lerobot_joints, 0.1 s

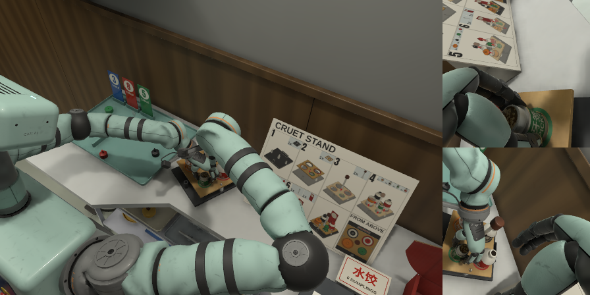R joints 94 85 -68 128 108 -69 55, 438 -174 1094, 0 0 -100, 82 57 0, 62, tips 12 2 105, 18 77 105, 4 77 105. L joints 70 22 -64 80 83 -62 14, 504 -90 865, 2 0 -100, -34 94 -1, 29, tips 14 -17 104, 18 -58 105, 4 -59 105. Torso joints 246. Base. Camera -38 -514 1765, 56 37 -74, 56 -83 0
{"right_j1.pos": 93.9, "right_j2.pos": 85.3, "right_j3.pos": -67.7, "right_j4.pos": 128.4, "right_j5.pos": 107.5, "right_j6.pos": -69.4, "right_j7.pos": 54.7, "right_grip.pos": 77, "right_thumb_x.pos": 12.4, "right_thumb_y.pos": 1.8, "right_thumb_z.pos": 104.6, "right_index_x.pos": 18.0, "right_index_y.pos": 76.6, "right_index_z.pos": 105.1, "right_middle_x.pos": 3.7, "right_middle_y.pos": 77.0, "right_middle_z.pos": 105.5, "left_j1.pos": 70.4, "left_j2.pos": 21.7, "left_j3.pos": -63.7, "left_j4.pos": 80.1, "left_j5.pos": 82.7, "left_j6.pos": -62.5, "left_j7.pos": 14.0, "left_grip.pos": 35, "left_thumb_x.pos": 13.5, "left_thumb_y.pos": -17.3, "left_thumb_z.pos": 104.1, "left_index_x.pos": 17.8, "left_index_y.pos": -58.0, "left_index_z.pos": 105.4, "left_middle_x.pos": 3.7, "left_middle_y.pos": -58.9, "left_middle_z.pos": 105.4, "t1.pos": 245.9, "forward.pos": 0.0, "left.pos": 0.0, "turn_left.pos": 0.0}

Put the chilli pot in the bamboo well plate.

{"right_j1.pos": 93.9, "right_j2.pos": 85.2, "right_j3.pos": -67.7, "right_j4.pos": 128.4, "right_j5.pos": 107.5, "right_j6.pos": -69.4, "right_j7.pos": 54.7, "right_grip.pos": 77, "right_thumb_x.pos": 12.4, "right_thumb_y.pos": 2.1, "right_thumb_z.pos": 104.6, "right_index_x.pos": 18.0, "right_index_y.pos": 76.8, "right_index_z.pos": 105.1, "right_middle_x.pos": 3.7, "right_middle_y.pos": 77.1, "right_middle_z.pos": 105.5, "left_j1.pos": 70.3, "left_j2.pos": 21.8, "left_j3.pos": -63.6, "left_j4.pos": 80.1, "left_j5.pos": 82.6, "left_j6.pos": -62.4, "left_j7.pos": 13.9, "left_grip.pos": 38, "left_thumb_x.pos": 13.5, "left_thumb_y.pos": -15.9, "left_thumb_z.pos": 104.2, "left_index_x.pos": 17.8, "left_index_y.pos": -59.0, "left_index_z.pos": 105.4, "left_middle_x.pos": 3.7, "left_middle_y.pos": -59.9, "left_middle_z.pos": 105.4, "t1.pos": 245.8, "forward.pos": 0.0, "left.pos": -0.1, "turn_left.pos": 0.0}
